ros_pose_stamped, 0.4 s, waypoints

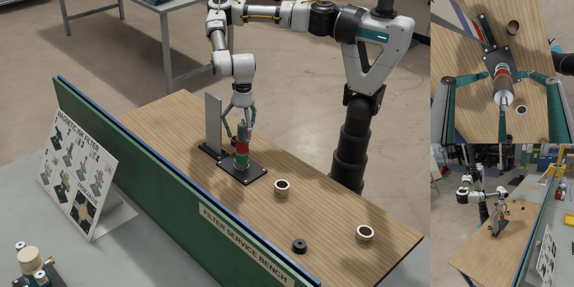R 401 -294 980, 0 1 -100, -44 90 1, 72, tips 0 -43 199, 37 21 199, -37 22 199. Base. Camera 1524 459 1968, -63 -49 -60, -61 79 -1
pose: {position: {x: 0.4010, y: -0.2942, z: 0.9803}, orientation: {x: 0.224, y: -0.975, z: -0.004, w: 0.001}}
gripper: {position: 0.0721}
thumb: {thumb_x: 0.0000, thumb_y: -0.0428, thumb_z: 0.1994}
index: {index_x: 0.0366, index_y: 0.0209, index_z: 0.1992}
middle: {middle_x: -0.0366, middle_y: 0.0215, middle_z: 0.1990}
base: {forward: 0.0000, left: 0.0000, turn_left: 0.000}

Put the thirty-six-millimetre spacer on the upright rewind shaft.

pose: {position: {x: 0.4035, y: -0.2633, z: 1.0626}, orientation: {x: 0.224, y: -0.975, z: -0.003, w: 0.001}}
gripper: {position: 0.0723}
thumb: {thumb_x: 0.0000, thumb_y: -0.0419, thumb_z: 0.1996}
index: {index_x: 0.0370, index_y: 0.0210, index_z: 0.1993}
middle: {middle_x: -0.0372, middle_y: 0.0219, middle_z: 0.1990}
base: {forward: 0.0000, left: 0.0002, turn_left: 0.000}
